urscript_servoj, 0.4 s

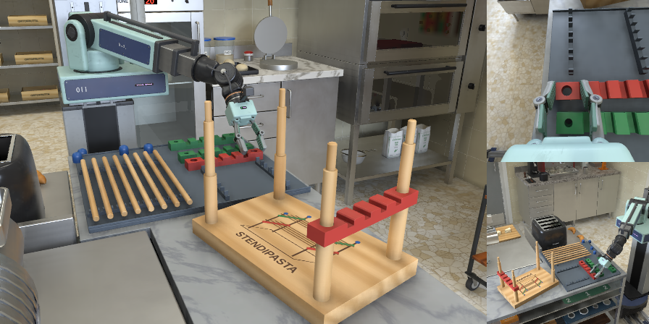R joints -36 78 43 43 -36 -44 53, 647 316 42, 72 1 -70, 2 -100 0, 44. Torso joints 701. Base. Camera 1680 -160 437, -86 37 -36, 40 92 0
servoj([-0.6256, 1.3678, 0.043, 0.043, -0.6280, -0.7724, 0.9314])
rq_move(139)
set_torso([0.701])
set_base([0.000, 0.000, 0.0000])

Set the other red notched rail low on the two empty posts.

servoj([-0.5788, 1.5057, 0.047, 0.047, -0.5122, -0.8538, 0.7541])
rq_move(165)
set_base([0.000, 0.000, -0.0002])
